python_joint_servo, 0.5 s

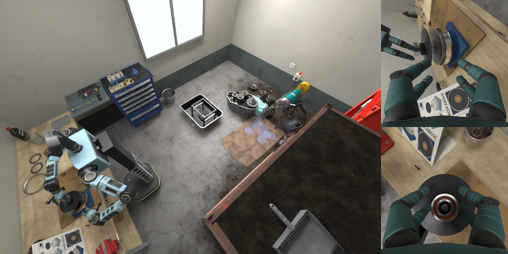R joints 63 15 -80 105 46 -76 130, 437 103 1103, 34 36 -87, 73 -68 0, 52, tips 19 -35 131, 19 33 131, -19 34 132, -19 -33 132. L joints -67 51 32 124 124 -44 -90, 313 272 1060, 47 -74 -48, -28 39 -88, 48, tips 19 32 131, 19 -32 131, -19 -32 131, -19 32 131. Torso joints 891. Base. Camera -369 864 2365, -30 -45 -84, -79 62 -5
right.servo_j([1.091, 0.257, -1.390, 1.836, 0.805, -1.323, 2.262])
right.gripper.move(0.052)
right.move_thumb(0.019, -0.035, 0.131)
right.move_index(0.019, 0.033, 0.131)
right.move_middle(-0.019, 0.034, 0.132)
right.move_ring(-0.019, -0.033, 0.132)
left.servo_j([-1.163, 0.882, 0.564, 2.168, 2.165, -0.769, -1.574])
left.gripper.move(0.048)
left.move_thumb(0.019, 0.032, 0.131)
left.move_index(0.019, -0.032, 0.131)
left.move_middle(-0.019, -0.032, 0.131)
left.move_ring(-0.019, 0.032, 0.131)
torso.move(0.891)
base.move(0.000, 0.000, 0.000)

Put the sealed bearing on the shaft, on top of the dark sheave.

right.servo_j([1.078, 0.257, -1.399, 1.828, 0.792, -1.310, 2.261])
right.gripper.move(0.056)
right.move_thumb(0.019, -0.037, 0.131)
right.move_index(0.019, 0.036, 0.131)
right.move_middle(-0.019, 0.002, 0.121)
right.move_ring(-0.019, -0.003, 0.120)
left.servo_j([-1.164, 0.881, 0.565, 2.170, 2.165, -0.769, -1.575])
left.gripper.move(0.047)
left.move_thumb(0.019, 0.033, 0.131)
left.move_index(0.019, -0.031, 0.131)
left.move_ring(-0.019, 0.033, 0.131)
